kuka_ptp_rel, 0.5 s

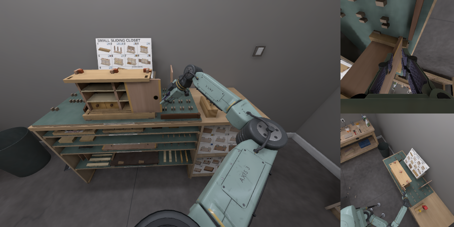R joints 56 100 -78 82 -59 70 111, 847 -4 151, 29 57 -77, -94 1 -35, 22. Torso joints 617. Base. Camera 242 -5 511, 80 -4 -60, -6 -100 0

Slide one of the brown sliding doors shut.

PTP_REL {A1 -5.03, A2 2.02, A3 -1.81, A4 3.05, A5 -1.69, A6 -4.84, A7 7.34}
